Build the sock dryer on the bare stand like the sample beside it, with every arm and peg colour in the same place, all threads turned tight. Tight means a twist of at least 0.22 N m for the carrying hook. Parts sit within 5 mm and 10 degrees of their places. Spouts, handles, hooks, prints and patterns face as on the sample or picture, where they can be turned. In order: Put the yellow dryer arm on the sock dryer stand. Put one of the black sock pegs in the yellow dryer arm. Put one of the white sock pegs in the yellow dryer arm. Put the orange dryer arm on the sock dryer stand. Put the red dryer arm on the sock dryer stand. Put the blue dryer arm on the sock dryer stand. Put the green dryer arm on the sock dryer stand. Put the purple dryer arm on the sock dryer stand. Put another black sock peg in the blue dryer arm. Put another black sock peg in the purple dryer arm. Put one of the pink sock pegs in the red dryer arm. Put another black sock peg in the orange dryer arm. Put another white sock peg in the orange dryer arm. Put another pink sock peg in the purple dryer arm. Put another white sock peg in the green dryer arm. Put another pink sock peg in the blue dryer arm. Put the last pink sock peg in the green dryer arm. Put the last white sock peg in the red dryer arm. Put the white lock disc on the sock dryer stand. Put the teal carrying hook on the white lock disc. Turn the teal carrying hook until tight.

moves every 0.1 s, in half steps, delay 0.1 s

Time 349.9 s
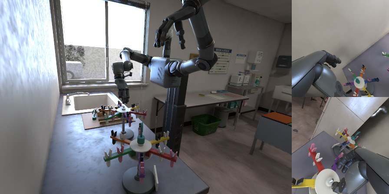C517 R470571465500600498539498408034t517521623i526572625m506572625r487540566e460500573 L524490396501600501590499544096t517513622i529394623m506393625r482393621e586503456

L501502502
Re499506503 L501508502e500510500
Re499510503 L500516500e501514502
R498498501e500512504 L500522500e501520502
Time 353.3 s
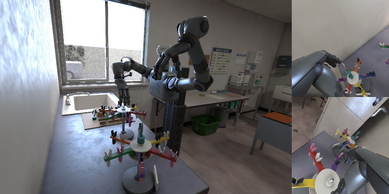C517 R470571465500600498539498408096t517487622i529606623m506607625r482604622e462518575 L525520396501600501590499544096t517513622i529394623m506393625r482393621e586533456

R483474515500522500500t500512501i498484501m500488500r501489500
R466484531500532500500t500515501i499487500m500488500r501488500
R446508543500542500500t500513500i499489500m500488500r501488500
R429522554500550500500t500512500i499488500m500488500r501489500e504444552
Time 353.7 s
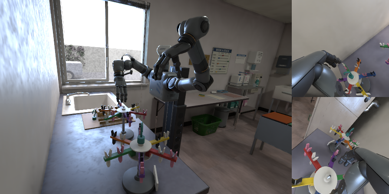C517 R465568468500600498524498403077t517499624i527590625m506595625r483594621e462512581 L525520396501600501590499544096t517513622i529394623m506393625r482393621e586533456

R421530561500554500500t500512500i499488500m500488500r501488500e517438547
R417532562502558499500t500512500i500495500m500488500r501489500e531440534
R418532564502560499500t500499500m500499500r500495500e543442518
R418530564500560500500t500504500i500496500m500499500r500497500e555446501
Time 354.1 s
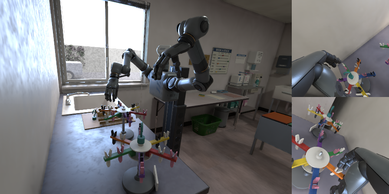C517 R449574481500600498483499401048t517514624i526577625m506581625r485579621e465500590 L524520396501600501590499544096t517513622i529394623m506393625r482393621e586533456

R418532564500558500500t500499500i500498500m500498500e562456484 L500500500
R416532563503558501500t500504500i500498500m500495500e561470469
R416532563503560501500t500501500i500499500m500499500e558484459
R414532564503560501500t500509499i500495499m500499499e549498455
